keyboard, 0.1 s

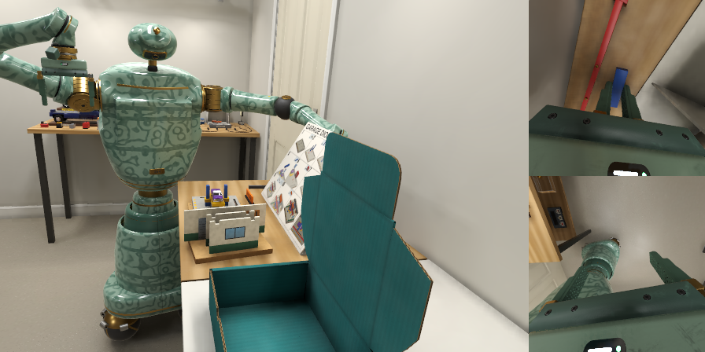R -573 114 1015, 0 100 0, -91 0 -42, 110. L 250 397 1126, 0 100 0, -90 0 -43, 17. Base. Camera 410, 2 29 96, 100 -6 0

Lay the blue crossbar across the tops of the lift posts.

L> r6 x5
